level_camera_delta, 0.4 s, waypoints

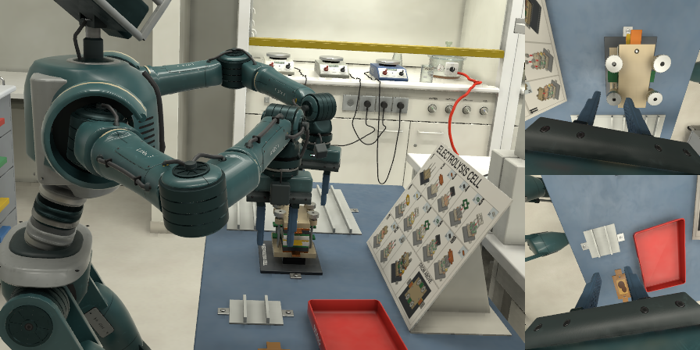R 47 449 1108, 0 100 0, 100 0 3, 42. L 138 482 1440, 0 100 0, -98 0 19, 42. Base. Camera 619, 2 29 96, 100 -5 0

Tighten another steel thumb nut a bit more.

R500500500500500500500 L500512500500432500500 B500500500
